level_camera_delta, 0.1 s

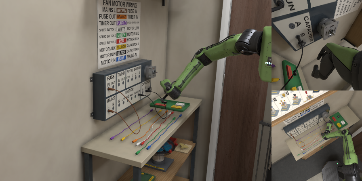R 212 473 1830, 18 54 82, -44 -70 56, 11, tips 18 28 107, 18 66 108, 6 43 74, -10 41 66. Base. Camera 647, 1 25 97, 100 -2 0

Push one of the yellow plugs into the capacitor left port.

R502501501500500500499t500500500i500500500m500501500r500500500 B500500474
